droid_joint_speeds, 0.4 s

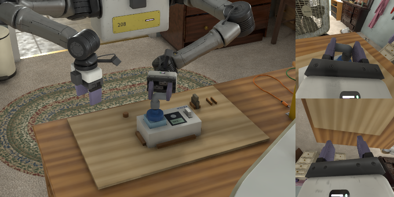R joints 120 54 -123 103 -74 78 114, 517 -328 186, 0 0 -100, 95 31 0, 63. L joints 91 10 -113 102 -15 -64 -65, 581 -116 177, 86 -50 0, -50 -86 0, 46. Torso joints 450. Base. Camera 1638 -592 883, -78 32 -53, 38 92 0

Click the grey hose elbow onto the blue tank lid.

[0.00, 0.00, 0.00, 0.00, 0.00, 0.00, 0.00, 0.33, -0.03, -0.01, -0.01, -0.02, -0.06, -0.01, 0.01, 0.62, 0.000, 0.000, 0.000, 0.000]
